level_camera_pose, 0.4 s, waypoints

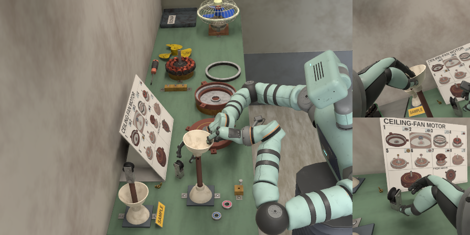R -57 1157 1295, -42 74 -53, -79 0 61, 43, tips 12 12 104, 18 67 106, 4 67 106. L 44 963 1159, -62 69 37, 78 60 18, 0, tips 13 -35 104, 17 -44 105, 1 -45 104. Base. Camera 1224, -5 60 80, 100 8 0
R486789574458574447421500561043t500500500i500500500m500500500 L511741540438569537578560518000t500500500i500500500m500500500 B500500500

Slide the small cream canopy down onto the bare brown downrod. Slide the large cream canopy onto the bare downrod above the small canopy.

R485789574458574447421500562043 L510741540438570537578560518000t504470483i498522487m504509495
